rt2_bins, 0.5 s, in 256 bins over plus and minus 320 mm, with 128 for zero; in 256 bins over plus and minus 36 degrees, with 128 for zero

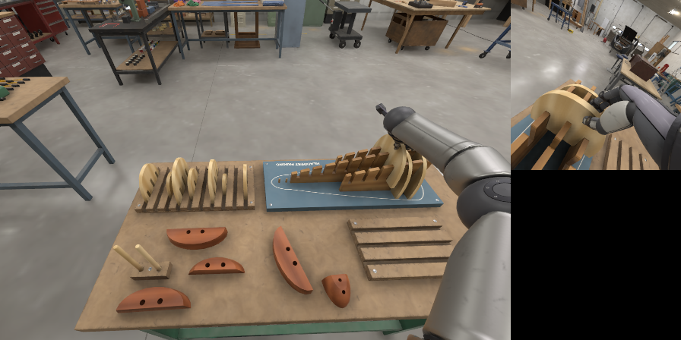R 636 -494 214, 35 -12 -93, 0 -99 13, 7, tips 13 28 104, 21 48 105, 5 48 105, -8 37 46. Base. Camera 132 -5 648, 69 -2 -72, -3 -100 0

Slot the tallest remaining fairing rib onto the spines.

0 128 128 111 125 127 128 255 128 128 128 128 128 128 128 128 128 128 128 128 128 128 128
